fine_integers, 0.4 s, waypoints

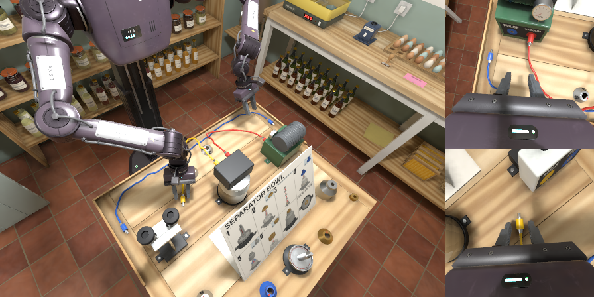R 545 -168 42, 35 -24 -91, -57 -82 0, 36. L 447 299 132, 44 9 -90, 11 -99 -4, 36. Base. Camera 852 -305 867, -37 41 -83, 67 74 7
54477,-16776,4221,28135,-8861,6224,3610,44735,29914,13248,-29921,-1483,-6944,3630,0,0,0

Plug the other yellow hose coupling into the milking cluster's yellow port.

54486,-16764,1594,28152,-8854,6255,3610,44743,29902,13252,-29918,-1481,-6956,3630,-14,-2,-4
